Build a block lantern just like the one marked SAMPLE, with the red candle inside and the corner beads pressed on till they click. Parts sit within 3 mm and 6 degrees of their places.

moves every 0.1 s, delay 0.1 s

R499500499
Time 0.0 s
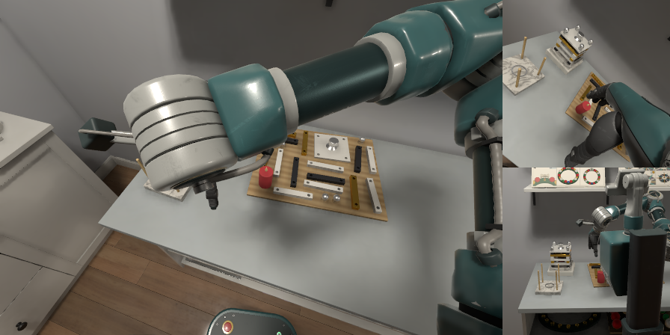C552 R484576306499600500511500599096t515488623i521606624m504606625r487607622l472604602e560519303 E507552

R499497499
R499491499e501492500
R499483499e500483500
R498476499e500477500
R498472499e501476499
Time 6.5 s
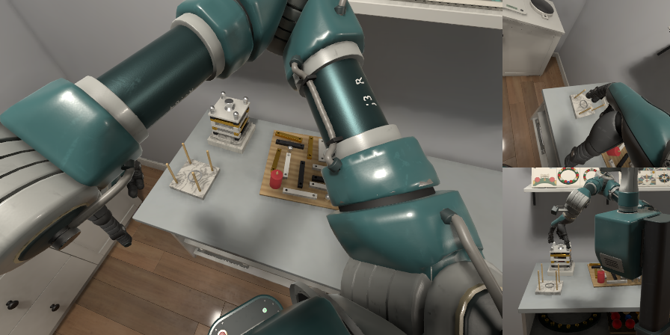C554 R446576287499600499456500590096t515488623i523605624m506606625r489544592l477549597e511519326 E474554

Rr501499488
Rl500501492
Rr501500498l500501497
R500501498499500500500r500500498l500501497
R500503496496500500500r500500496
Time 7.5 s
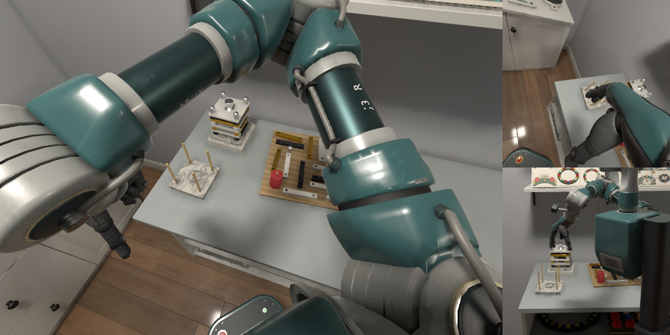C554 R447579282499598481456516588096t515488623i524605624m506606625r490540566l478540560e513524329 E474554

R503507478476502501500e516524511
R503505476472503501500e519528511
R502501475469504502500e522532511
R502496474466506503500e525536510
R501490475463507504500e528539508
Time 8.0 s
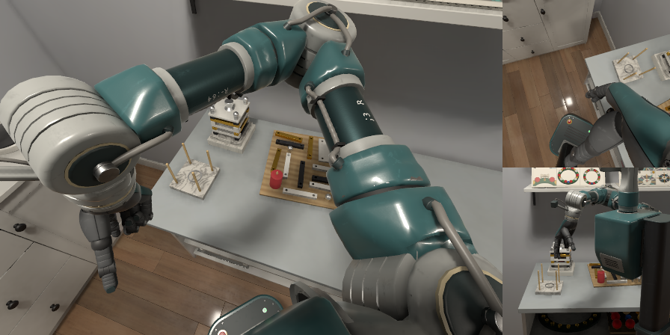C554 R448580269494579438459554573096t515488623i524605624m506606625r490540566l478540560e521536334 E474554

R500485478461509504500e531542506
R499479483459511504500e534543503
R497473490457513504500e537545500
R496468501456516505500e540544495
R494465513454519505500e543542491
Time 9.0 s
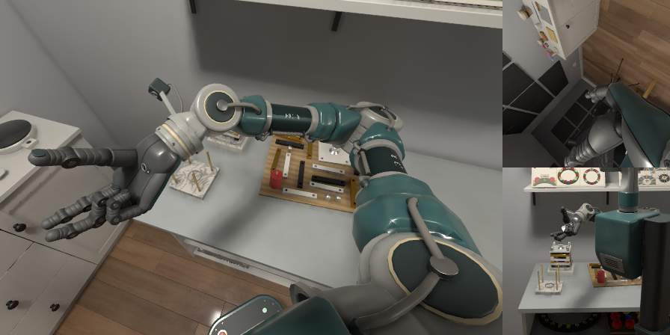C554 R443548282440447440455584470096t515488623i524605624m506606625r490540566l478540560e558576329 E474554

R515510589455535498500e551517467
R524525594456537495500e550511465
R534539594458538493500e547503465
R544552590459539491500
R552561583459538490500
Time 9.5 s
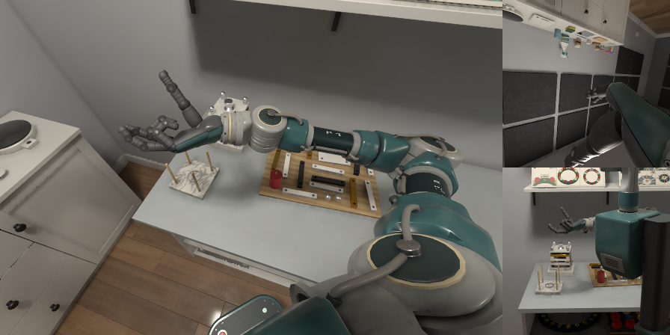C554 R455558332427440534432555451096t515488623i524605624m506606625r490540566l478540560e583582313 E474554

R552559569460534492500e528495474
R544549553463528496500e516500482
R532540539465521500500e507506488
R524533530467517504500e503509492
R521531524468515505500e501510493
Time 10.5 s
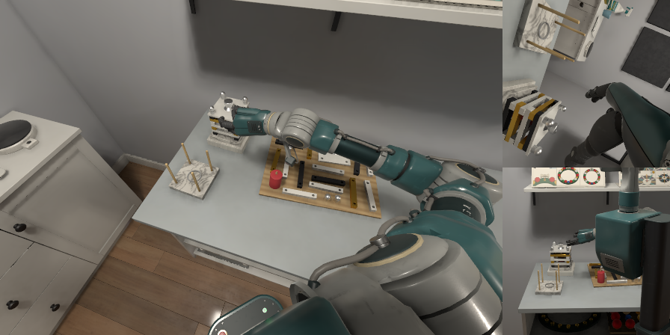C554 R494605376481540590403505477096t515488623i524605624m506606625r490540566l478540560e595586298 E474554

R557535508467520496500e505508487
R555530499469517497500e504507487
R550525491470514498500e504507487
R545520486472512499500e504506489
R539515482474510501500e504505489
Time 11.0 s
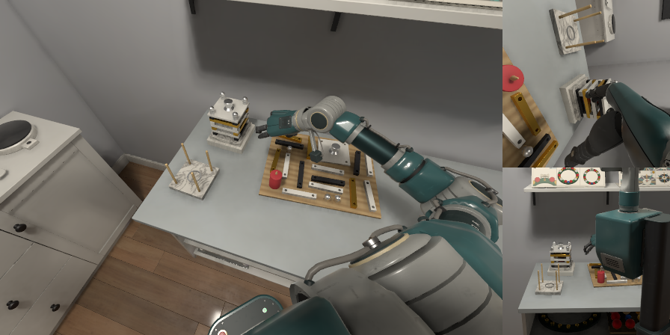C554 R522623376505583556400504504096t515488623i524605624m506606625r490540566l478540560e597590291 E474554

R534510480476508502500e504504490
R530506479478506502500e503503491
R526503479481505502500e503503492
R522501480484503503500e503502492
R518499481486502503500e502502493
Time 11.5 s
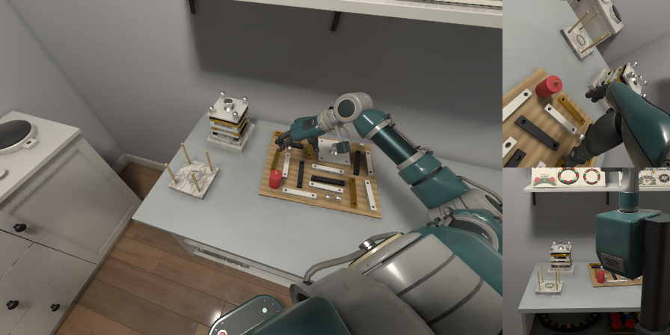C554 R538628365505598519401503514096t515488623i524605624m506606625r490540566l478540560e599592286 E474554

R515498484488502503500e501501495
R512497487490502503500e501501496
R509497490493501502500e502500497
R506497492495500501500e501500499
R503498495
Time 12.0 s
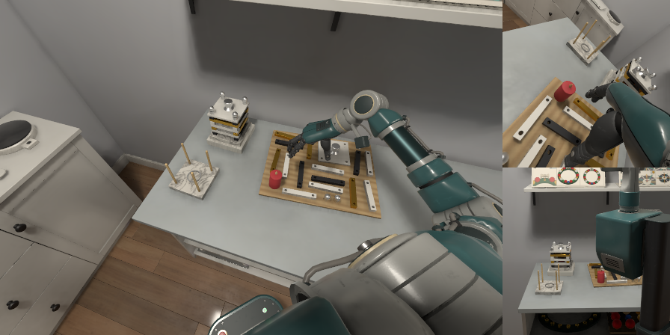C554 R545627358500600502401500516096t515488623i524605624m506606625r490540566l478540560e600593283 E474554

R501499497499500500500
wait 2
R499500499
hold
R499500499t500503501i500494501m500497500
R499504499t500508501i500488501m500491500
R499507499t500512501i500486501m500488500
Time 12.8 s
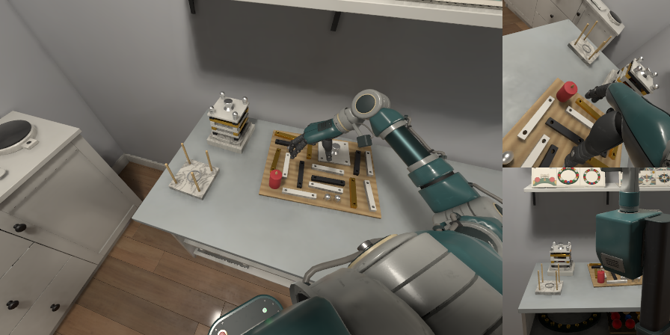C554 R545627357500600500401500516096t515489623i524602625m506605625r490540566l478540560e600593282 E474554

R499509499t500511501i500488500m500488500
R498509499t500511500i500489500m500488500
R498510498t500512500i500489500m500488500
R498510498t500511500i500489500m500488500
R499511498t500511500i500488500m500488500
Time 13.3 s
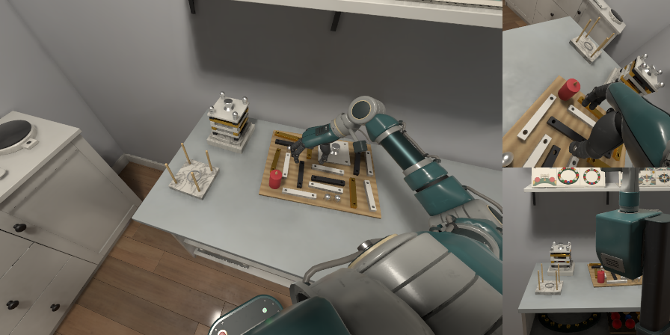C554 R545633357500600500401500516061t515508625i524582626m506585625r490540566l478540560e600595282 E474554

R498512499500499500500t500510500i500495500m500488500
R498513500t500510500i500494500m500495500
R498514500t500508500m500495500
R498514499t500503500
R498514498i500498500m500498500
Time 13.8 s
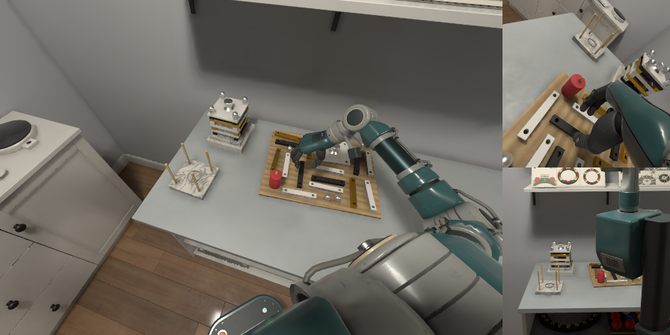C554 R544640358500600500401500515035t515522625i524571626m506573625r490540566l478540560e598597282 E474554

R498513499t500508498i499495499m500495499r500500499l500500499
R498512499t500502500i500499500m501499500r500501500l500499500
R498510499i500501500
R499509498
R499508499m500501500
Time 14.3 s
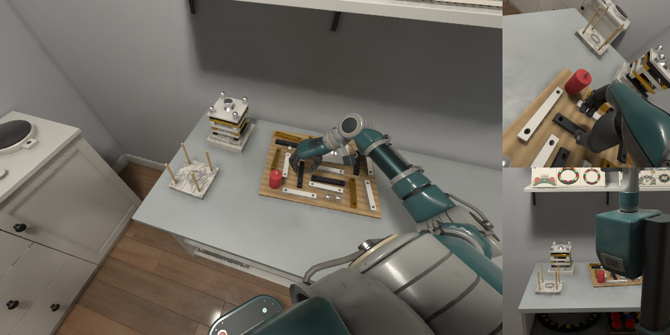C554 R544646358500600500401500515031t515524624i524569625m507570625r490541566l478539560e596600281 E474554

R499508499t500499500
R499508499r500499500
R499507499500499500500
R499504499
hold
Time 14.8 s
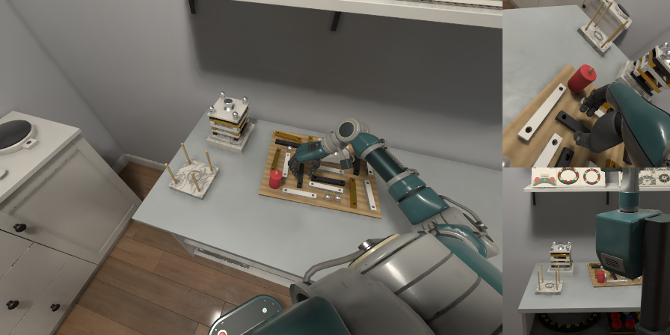C554 R543650358500600499401500514032t515523625i524570626m507570625r490540566l478539560e595602281 E474554

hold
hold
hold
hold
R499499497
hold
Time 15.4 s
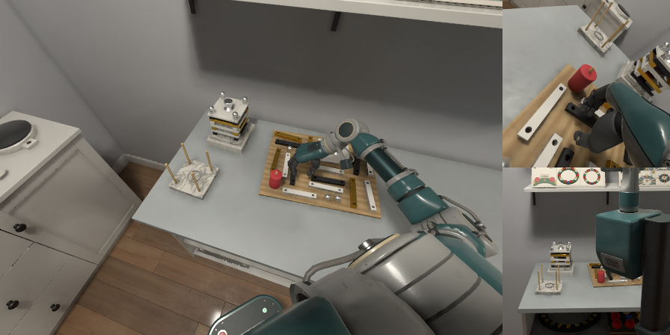C554 R543650358500600500401500514032t515523625i524570626m507571625r490540566l478539560e595602281 E474554

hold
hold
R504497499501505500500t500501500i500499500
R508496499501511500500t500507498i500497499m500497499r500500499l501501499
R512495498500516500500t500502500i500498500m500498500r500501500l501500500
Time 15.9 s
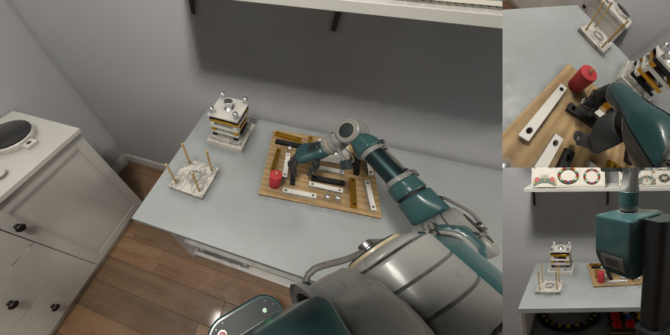C554 R544650358500600500401500517032t515523625i524570625m507571625r490540566l478539560e595602280 E474554

R514495498500518499500t500507499i500497500m500497500r500500499
R514495498500520499500t501512498i499494499m500495499r500500497l500500498
R513495498500520500500t500498500i500501500m500500501r499500500l500500501
R512495498500520500500i500502500m500501500r500500501l500500501
R511496498501519499500m500503501r500500502
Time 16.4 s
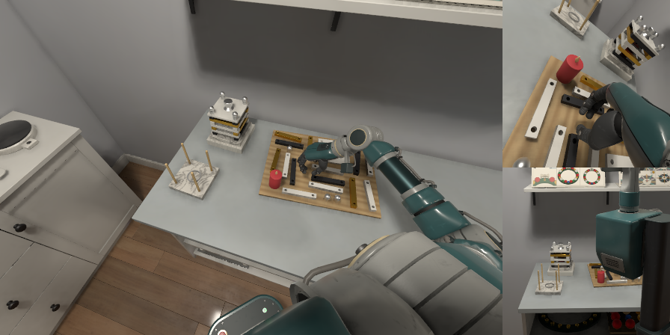C554 R550648358500600500412500547016t516534623i523565625m507566625r490540564l479539558e599602271 E474554

R509497499501520499500
R508497499500520500500
R507497499500520500500
R507497498500519499500
R507497499501519499500
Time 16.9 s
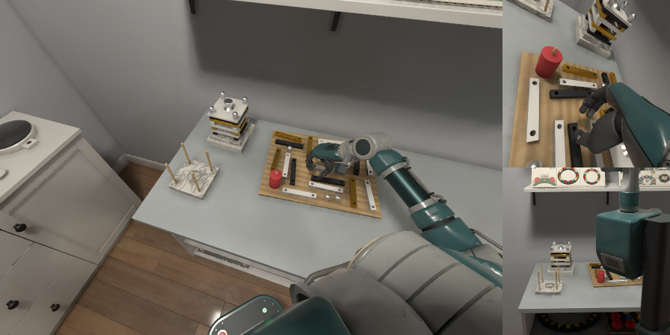C554 R555647358499600500434500575028t515525624i524568625m507568625r490540566l479539560e599604263 E474554

R507498499500519499500
R506498499500520500500
R505498499500520500500
R505498498500520500500
R505498499500519499500
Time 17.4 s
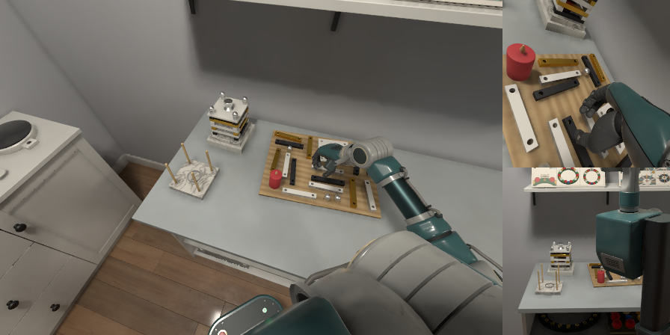C554 R559646357499600500464500593028t515525624i524568625m507568625r490540566l479539560e596608258 E474554

R505499499500519499500
R505500499500519499500
R505502499501520499500
R505504499501519499500
R504510498500515500500
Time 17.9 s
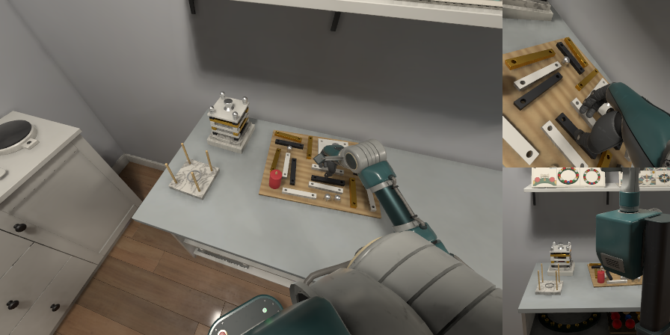C554 R563646357500600500498500600028t515525624i524568625m507568625r490540566l479539560e590615256 E474554

R502513499500510500500
R501510499
R500503499500502499500
hold
R499499499500500500500
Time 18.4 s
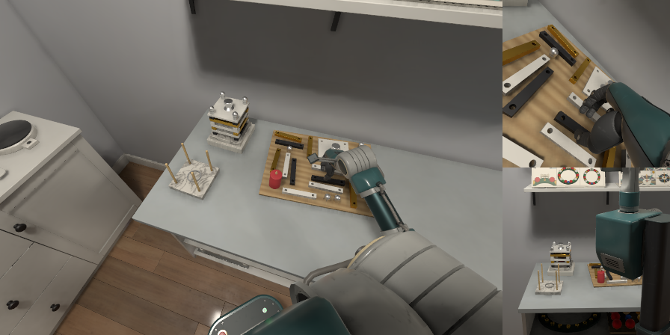C554 R564650357500600500515500599028t515525624i524568625m507568625r490540566l479539560e586619254 E474554

hold
hold
R499507500
R499513500
R499515499
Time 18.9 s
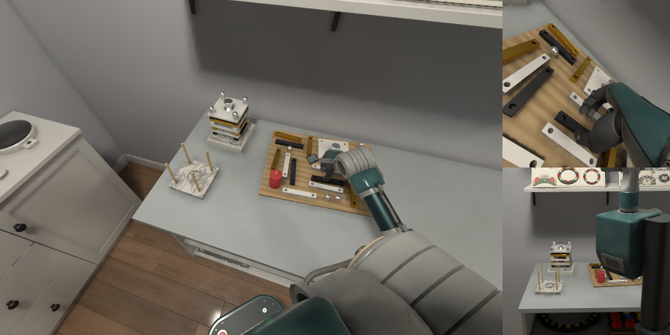C554 R564652358500600500515500599028t515525624i524568625m507568625r490540566l479539560e585619254 E474554

R499512499500501500500
R499508499
R500504499
R500502498
R499502497
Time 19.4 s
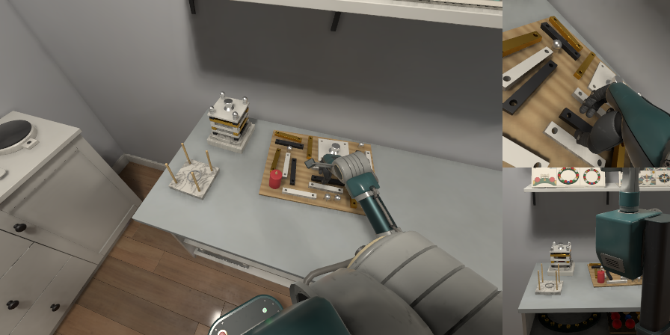C554 R564657358500600500516500599028t515525624i524568625m507568625r490540566l479539560e584621253 E474554

R499501496
R499501496
hold
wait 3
R499501501
R500502502
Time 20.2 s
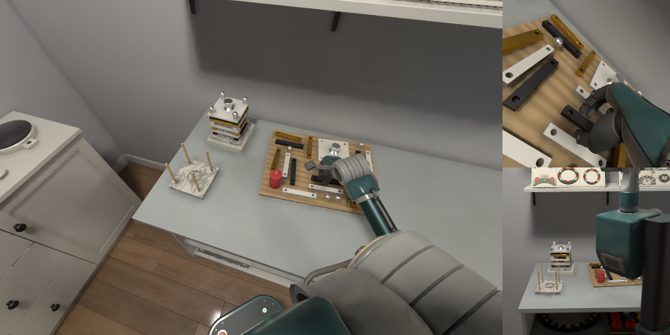C554 R564658356500600500516500599028t515525624i524568625m507568625r490540566l479539560e583621252 E474554

R500502501
R499502499
R499502499
R499503499
hold
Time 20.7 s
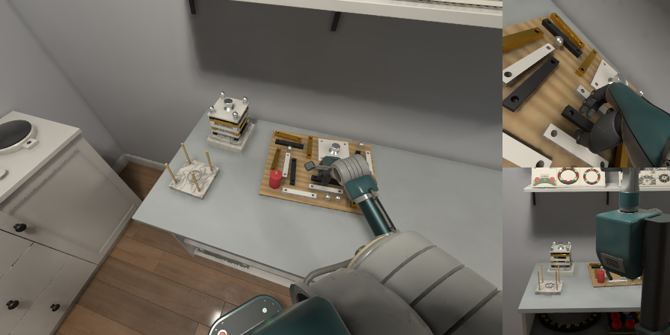C554 R564659357500600500516500599028t515525624i524568625m507568625r490540566l479539560e583621253 E474554

R499499499
hold
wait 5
R500498499
hold
hold
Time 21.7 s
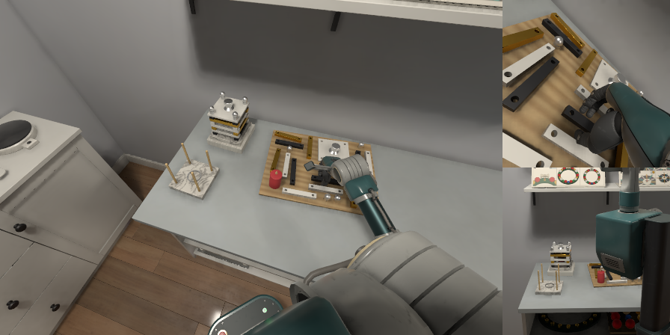C554 R564659357500600500516500599028t515525624i523568625m506568625r490540566l479539560e583621253 E474554

hold
Rt501509500i498493500m497490500
hold
Ri498493500
Ri499495500m500496499
R499500499t500506500i499492500m501495498
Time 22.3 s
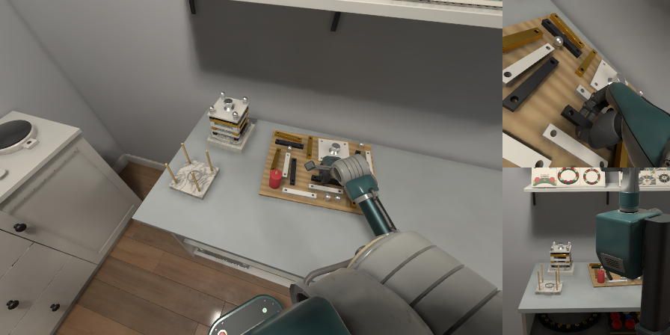C554 R564659357500600500516500599015t516531624i522562625m503561626r490540566l479539560e583621253 E474554

Rt500508500m501493498
Rt500511499i499491499m501492497
Rt501514497i499489497m501492497
Rt501517495i499491497m500492496
Ri500496498
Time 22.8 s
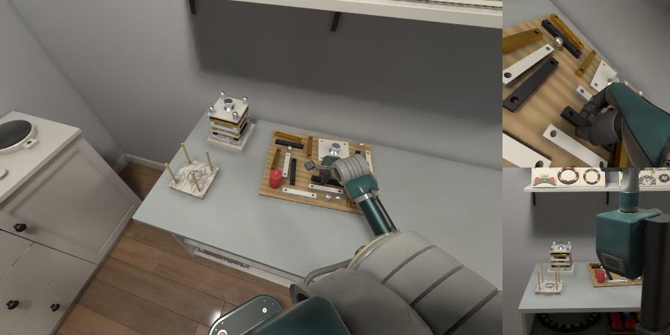C554 R564658357500600500516500599013t515531626i520559627m504558626r490540566l479539560e583621253 E474554

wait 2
R498487500
R494473501
R480464503
R466465504
R455471505500501500500
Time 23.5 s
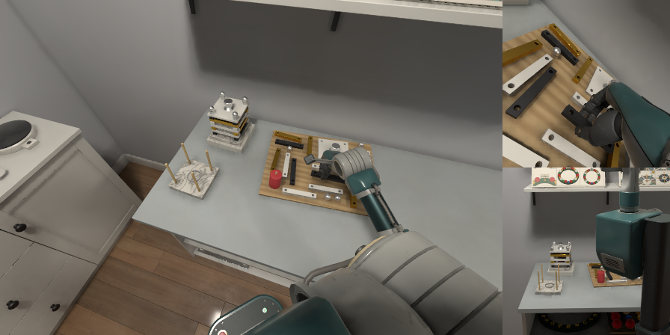C554 R561650357500600500516500599013t516532626i521561627m504559626r490540566l479539560e583620256 E474554

R449478506
R447482506500501500500
R447482506500501500500
R447482506500501500500
R446483505
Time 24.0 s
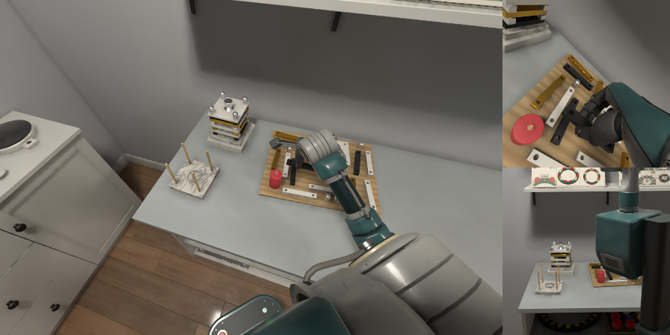C554 R536638360500600500518500598013t516532626i521561627m504559626r490540566l479539560e573624271 E474554

R446483505500501500500
R447483505e464500532
R447483505
R447484505500501500500
R446485505
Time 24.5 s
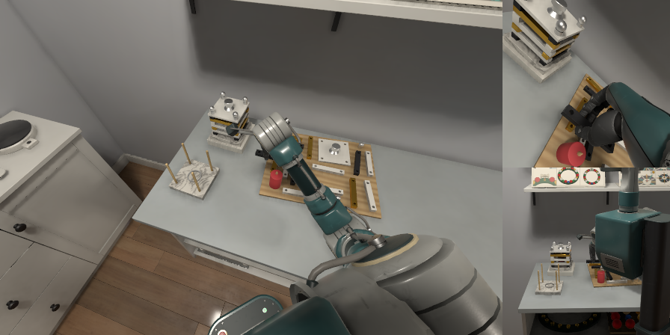C554 R510630364500600500519500598013t516532626i521561627m504559626r490540566l479539560e554626288 E474554

R446485505500501500500
R447486504
R447486504500501501500
R447486505
R447486505500501500500
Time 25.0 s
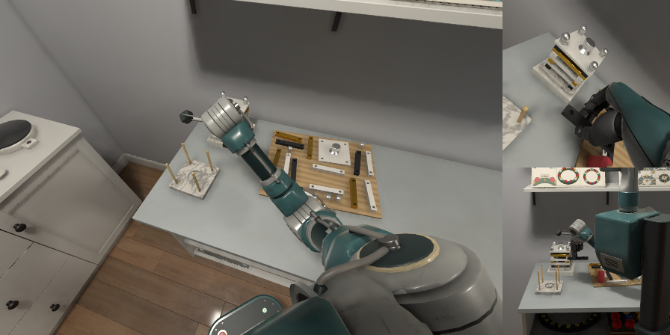C554 R483623367500600499521501598013t516532626i521561627m504559626r490540566l479539560e531622299 E474554

R447487504500501500500
R447488504e458478513
R447487505501501500500
R450489504
R461497502500501501500
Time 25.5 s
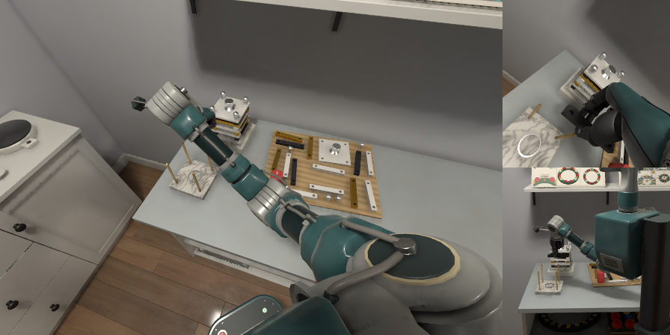C554 R456617370500600498523502597013t516532626i521561627m504559626r490540566l479539560e509612306 E474554

R475506501e486489503
R489506500e496494504
R497502500
hold
hold
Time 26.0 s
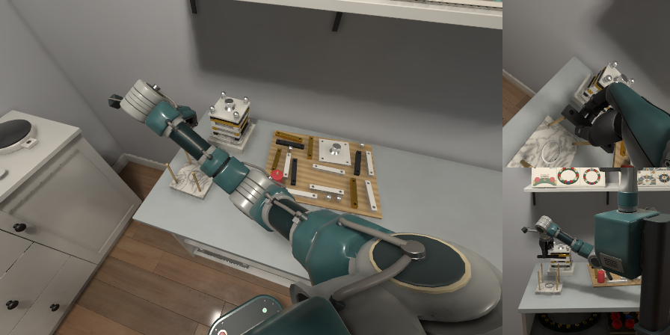C554 R444617371499600498525502597013t516532626i521561627m504559626r490540566l479539560e501606307 E474554

R502505499
R504511500500499501500
R506515501
R506515501500498501500
R504514500
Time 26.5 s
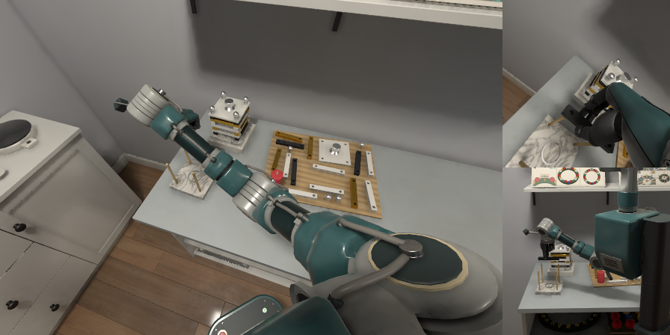C554 R445621372498600498524503597013t516532626i521561627m504559626r490540566l479539560e503609306 E474554

R501512499
R499509499
R499507498
R500505498
R500505499
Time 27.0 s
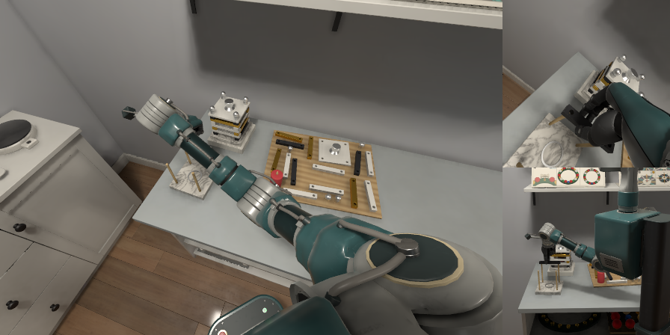C554 R446627373498600498522503597013t516532626i521561627m504559626r490540566l479539560e505611305 E474554

hold
hold
hold
R500508498
R500518498
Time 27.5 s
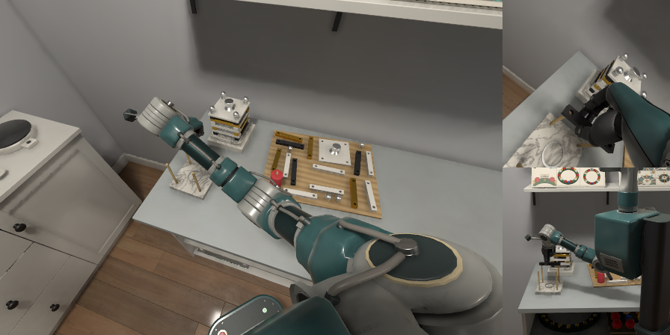C554 R446629373498600498522503597013t516532626i521561627m504559626r490540566l479539560e506612304 E474554

R500527498
R500529498
R500530498
R500530498
R499529497
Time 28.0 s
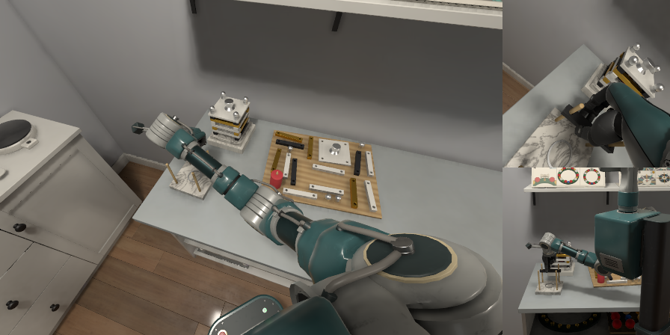C554 R446641373498600498522503597013t516532626i521562627m504559626r490540566l479539560e507615301 E474554

R499528497
R500525497t498502498m500499499
R500520498t497503497
R500511498t497505496m501497499
Rt498508496m501496499
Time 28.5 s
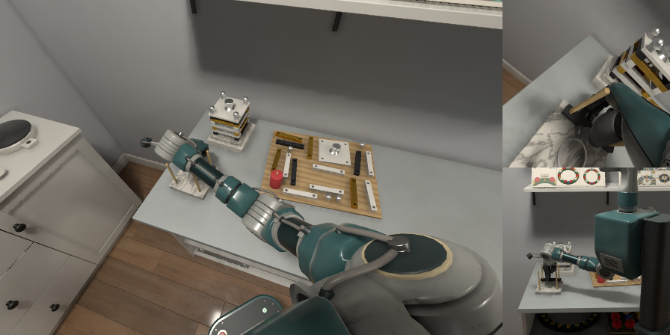C554 R446655373498600498523502597014t516531625i521562627m504560625r490540566l479539560e508618298 E474554

Rt498510497m501495499
R499500497t498512498m500494498
Rt499510499i500495499m500495498
R500500498t500503499i500498499m500498499
R500500499t500499499i500500499m500501500
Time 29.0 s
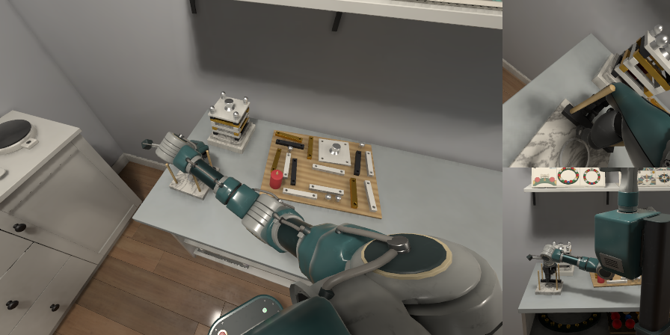C554 R446656373498600498523502597014t515533624i521562627m504560626r490540566l479539560e508618298 E474554

Rt500498499i500501500
Rt500498499i499502500m500502500
Rt500497499i499502500m500503499
R500496499t500494500i500506499m500507499e502498504
R500483499i502506500m501506500
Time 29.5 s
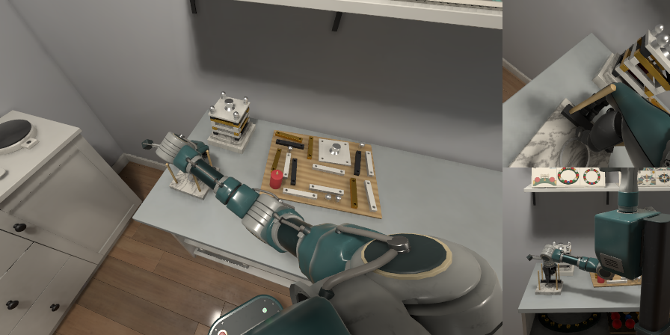C554 R446656373498600498523503597019t515530623i520564627m504562626r490540566l479539560e508618298 E474554

R500468500t500497501i503504499
R499454500t500500501i502500499m502502500
R500445500
R501441499i501499500
R505444499500499500500
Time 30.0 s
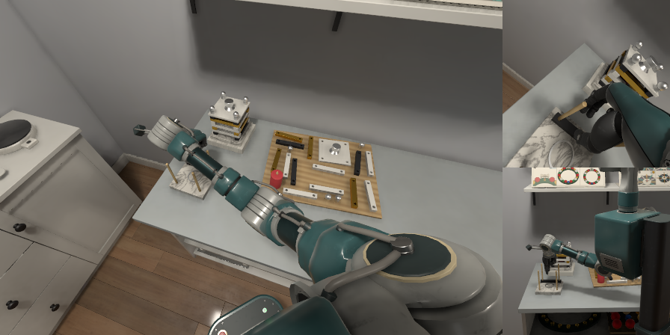C554 R447639373498600498522503597028t515525624i523569625m506569625r490540566l479539560e507615302 E474554

R521461499500494500500e516495514
R541480500500488499500e543503514
R555496500500485499500e562509510
R558504500500484500500e565510502
R558508499500484500500e563510495
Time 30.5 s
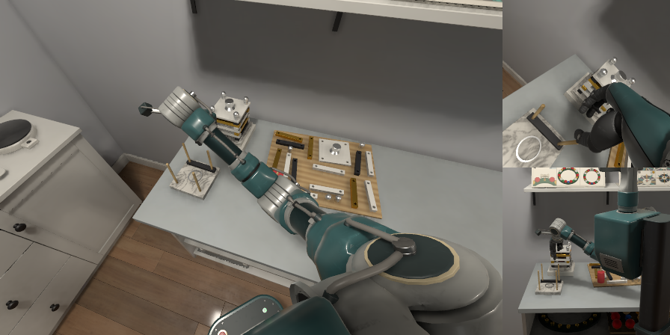C554 R461622373499600499508502600028t515526624i524568625m506569625r490540566l479539560e521614308 E474554

R557507499500484500500
R557507499500484500500
R558507499500484500500
R558508499500484500500
R558508499500484500500
